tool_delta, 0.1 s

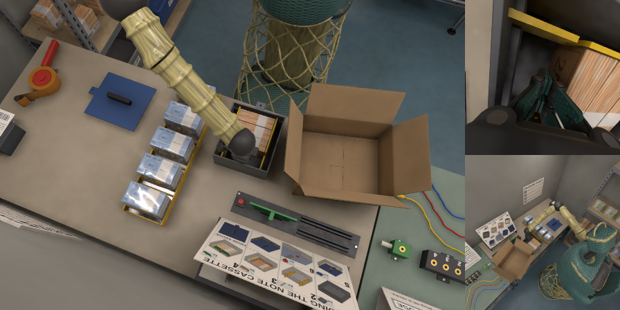R 27 1160 418, 7 98 19, 32 -20 92, 0. Base. Camera 1207, -2 94 34, 100 2 0

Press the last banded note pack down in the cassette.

R500500500500500500500 B500500500
